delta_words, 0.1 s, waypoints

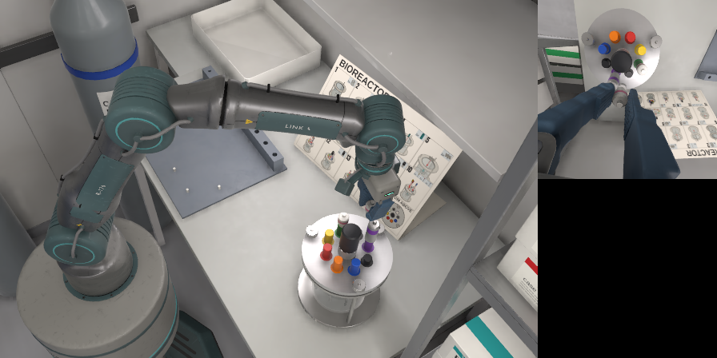R 199 891 616, 8 99 9, -35 -5 94, 21. Base. Camera 1223, 0 80 60, 100 0 0

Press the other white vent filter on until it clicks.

R right 11 down 8 near 13 tipaway 0 close 10 B500500500
